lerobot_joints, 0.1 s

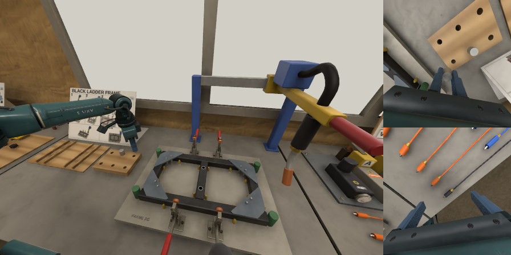R joints 103 126 -98 129 -95 96 -147, 192 -495 73, 1 0 -100, -50 -87 0, 110. L joints 102 58 -108 88 -83 83 -19, 497 354 77, -1 0 -100, 74 67 -1, 21. Torso joints 375. Base. Camera 117 17 462, 83 16 -54, 19 -98 0
{"right_j1.pos": 103.2, "right_j2.pos": 125.5, "right_j3.pos": -98.4, "right_j4.pos": 128.6, "right_j5.pos": -94.6, "right_j6.pos": 96.0, "right_j7.pos": -146.8, "right_grip.pos": 100, "left_j1.pos": 102.0, "left_j2.pos": 57.8, "left_j3.pos": -107.6, "left_j4.pos": 88.2, "left_j5.pos": -83.1, "left_j6.pos": 83.1, "left_j7.pos": -19.1, "left_grip.pos": 19, "t1.pos": 375.2, "forward.pos": 0.0, "left.pos": 0.0, "turn_left.pos": 0.0}

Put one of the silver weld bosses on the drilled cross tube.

{"right_j1.pos": 103.2, "right_j2.pos": 125.5, "right_j3.pos": -98.6, "right_j4.pos": 128.5, "right_j5.pos": -94.8, "right_j6.pos": 95.8, "right_j7.pos": -146.9, "right_grip.pos": 100, "left_j1.pos": 104.0, "left_j2.pos": 53.6, "left_j3.pos": -107.4, "left_j4.pos": 92.8, "left_j5.pos": -81.7, "left_j6.pos": 83.9, "left_j7.pos": -17.6, "left_grip.pos": 10, "t1.pos": 376.2, "forward.pos": 0.0, "left.pos": 0.0, "turn_left.pos": 0.0}
